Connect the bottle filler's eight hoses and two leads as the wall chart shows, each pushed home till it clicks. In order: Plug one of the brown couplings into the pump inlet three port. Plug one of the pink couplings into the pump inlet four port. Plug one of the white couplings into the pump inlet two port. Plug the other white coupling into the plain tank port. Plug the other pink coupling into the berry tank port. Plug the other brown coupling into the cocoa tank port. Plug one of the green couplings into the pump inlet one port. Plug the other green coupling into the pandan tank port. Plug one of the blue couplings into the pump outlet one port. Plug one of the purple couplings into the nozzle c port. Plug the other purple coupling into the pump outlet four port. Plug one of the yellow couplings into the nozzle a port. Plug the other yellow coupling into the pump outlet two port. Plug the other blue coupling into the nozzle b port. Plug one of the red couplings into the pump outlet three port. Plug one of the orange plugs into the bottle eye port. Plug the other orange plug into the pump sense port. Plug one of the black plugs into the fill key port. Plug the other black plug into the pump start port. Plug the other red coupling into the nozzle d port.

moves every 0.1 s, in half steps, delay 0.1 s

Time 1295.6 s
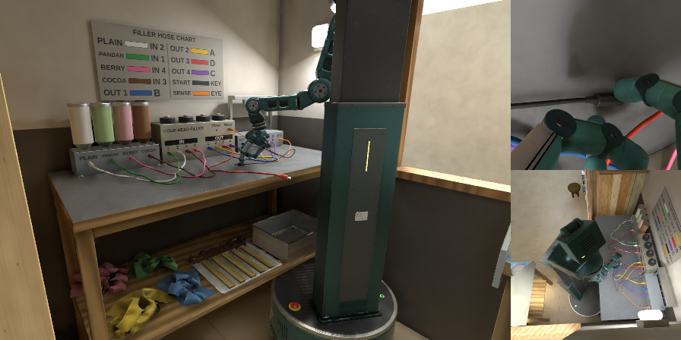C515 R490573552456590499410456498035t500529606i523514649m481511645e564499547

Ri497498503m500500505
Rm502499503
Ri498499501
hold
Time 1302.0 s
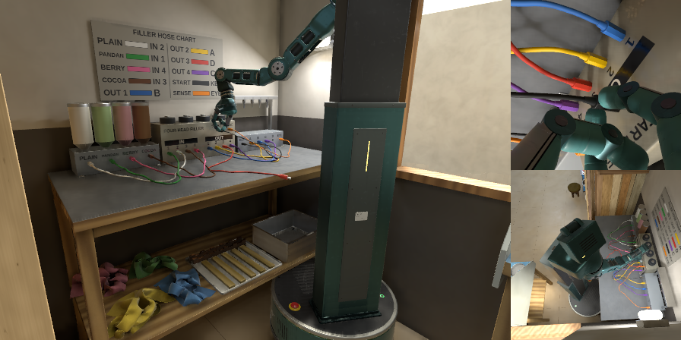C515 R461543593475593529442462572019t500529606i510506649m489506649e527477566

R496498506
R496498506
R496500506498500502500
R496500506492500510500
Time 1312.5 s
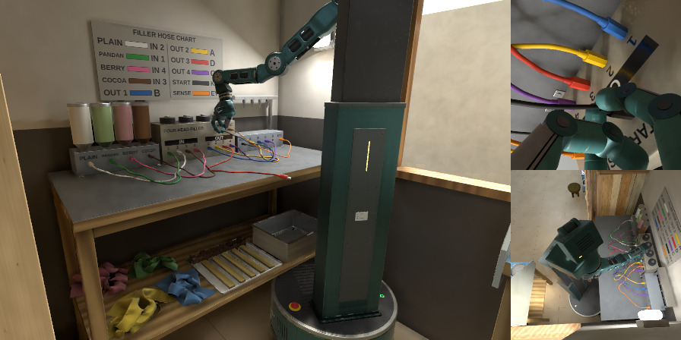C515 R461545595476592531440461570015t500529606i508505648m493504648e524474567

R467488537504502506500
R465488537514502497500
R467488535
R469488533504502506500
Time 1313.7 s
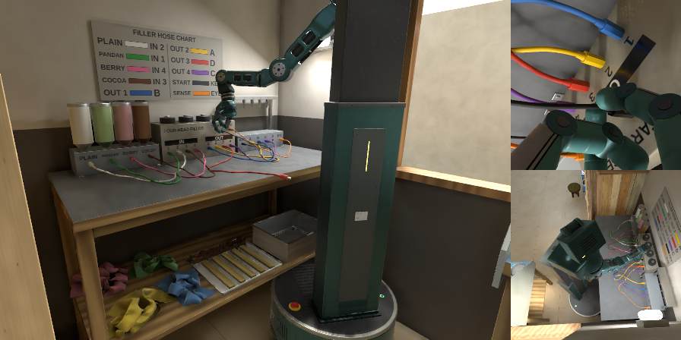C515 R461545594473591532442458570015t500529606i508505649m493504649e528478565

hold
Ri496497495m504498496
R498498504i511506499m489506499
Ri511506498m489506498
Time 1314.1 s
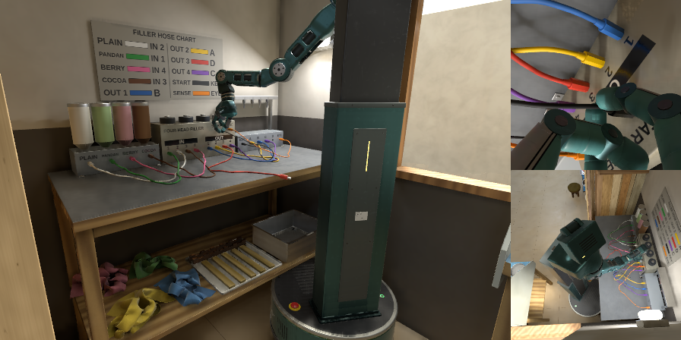C515 R461545594473591532443458570015t500529606i508505649m492504649e528478565

Ri511506498m489507498
Ri510506501m488507502
Ri504503505m495503505
Ri501500505m499501505
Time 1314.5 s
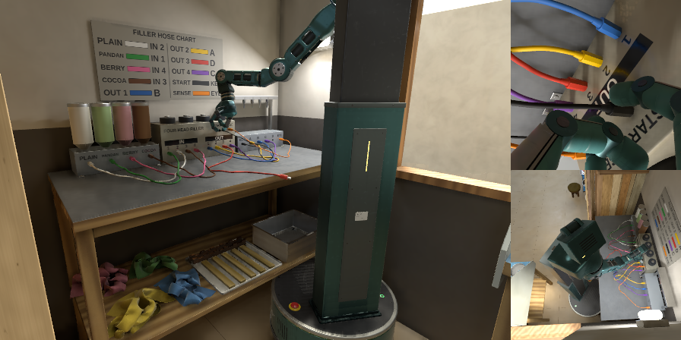C515 R461545595473591532443458570034t500529606i520512646m480512647e528478565

Ri498499504
Rm503498502
Rm502499501
hold
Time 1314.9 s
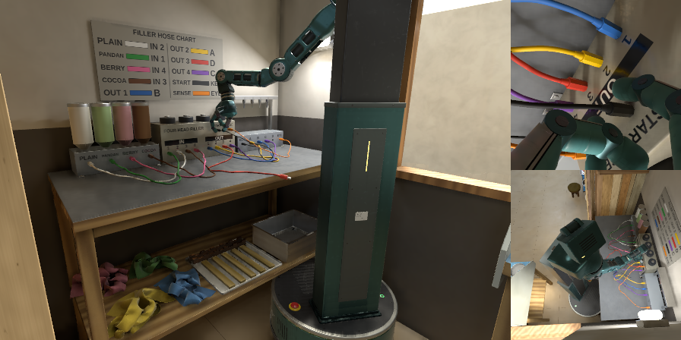C515 R461545595473591532443458570036t500529606i521512652m478512652e528478565

hold
R508480488506500504500
R519462473512506510500
R534464449514524511500
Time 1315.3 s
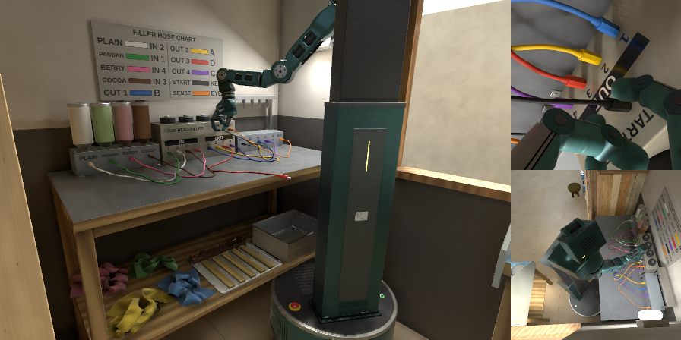C515 R462542593471589535444454569035t500529606i521512652m480512652e530480564

R543472430512544506500
R545484418510556504500
R547494416506562502500
R551504414500560500500
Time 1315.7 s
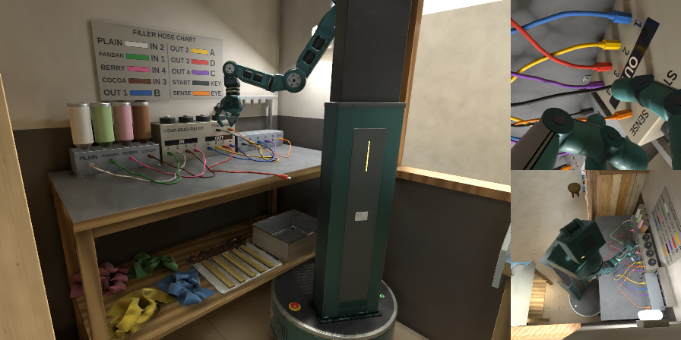C515 R471537578481584551472446579035t500529606i521512652m480512652e540489553

R557510414494552500500
R565520414488542500500
R569528417482532499500
R571532419480528499500
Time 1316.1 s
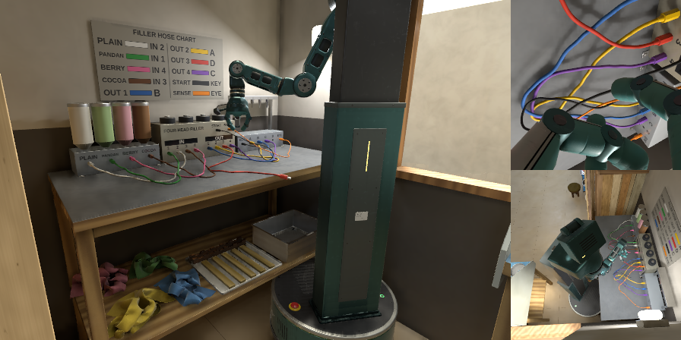C515 R484540559500587549502451587035t500529606i521512652m480512652e548494546

R569536423482530501500
R567540428484540503500
R562544434486548503500
R556546444488554504500
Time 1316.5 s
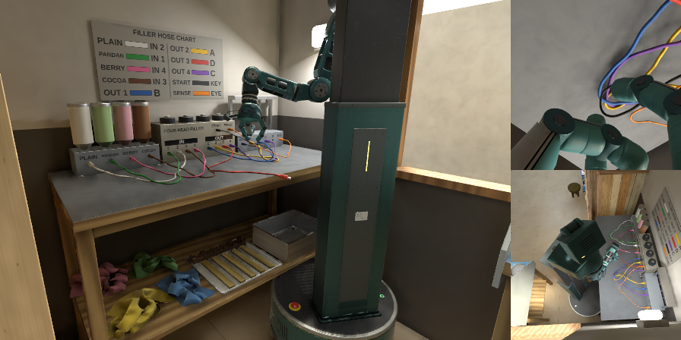C515 R500548542510593536526462589034t500529606i521512652m480512652e562498543

R552544452490558504500
R548544456492560506500
R546544460492558506500
R539536467494548506500
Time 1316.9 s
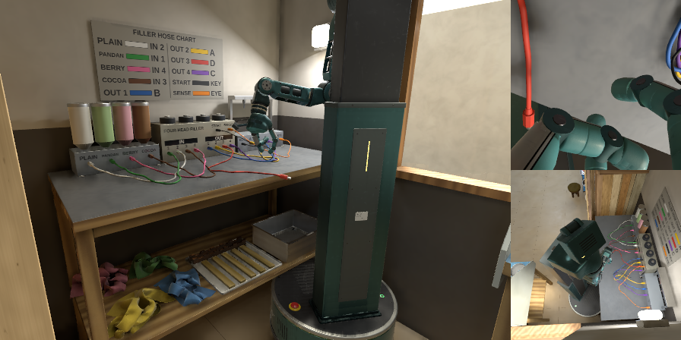C515 R511558531520595524563469572035t500529606i521512652m480512652e574500543

R531526477496536504500
R517514487498518502500
hold
hold
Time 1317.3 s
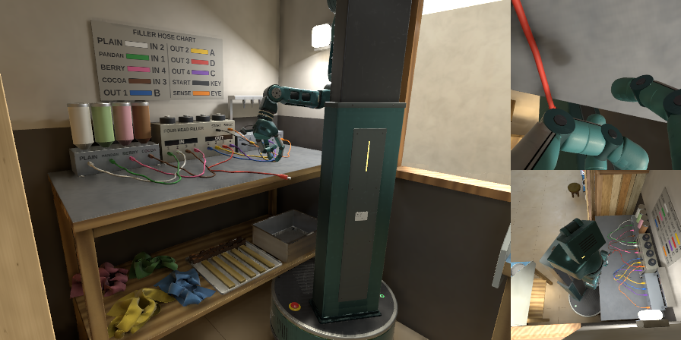C515 R516563527522596517577473557035t500529606i521512652m480512652e581501544

R500500500500500500500
hold
hold
B497500495
B493500487
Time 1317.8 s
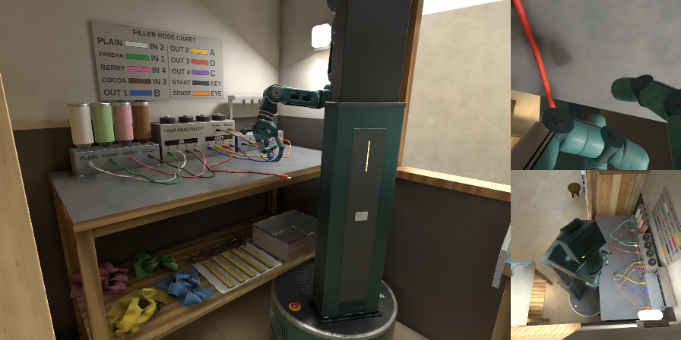C515 R516563527522596517577473557035t500529606i521512652m480512652e581501544

B488500476
R500500498 B483501467
B478501458
B473501451
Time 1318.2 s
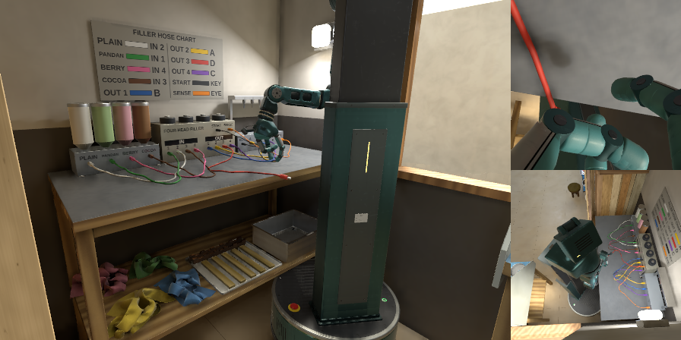C515 R517563527523596515581473552035t500529606i521512652m480512652e583501540

R500498500500502500500 B469501444
B466502437
B464502430
B461503427
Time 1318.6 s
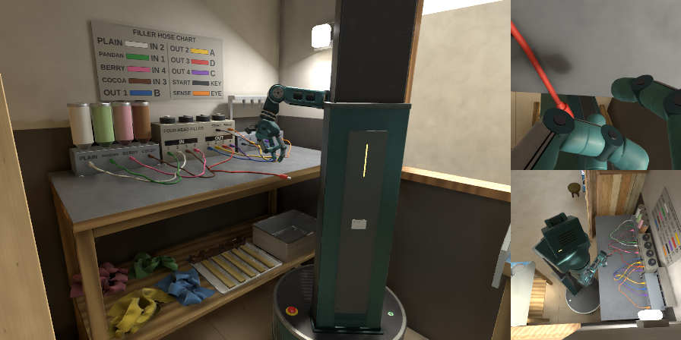C515 R520563525525596511589473537034t500529606i521512652m480512652e587501527

B459503424
B458503422
B457503420
B457503419
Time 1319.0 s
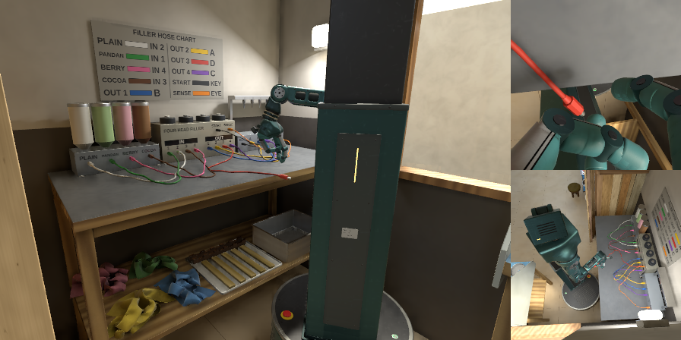C515 R522563523527596505595473516035t500529606i521512652m480512652e588501509

B457504420
B458503422
B460503427
B463503431
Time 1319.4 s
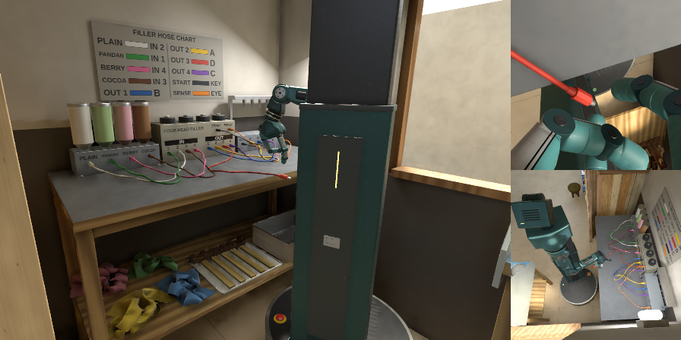C515 R525563519527596498596473492034t500529606i521512652m480512652e585501490

B466503436
B469502444
B472502451
B477502458
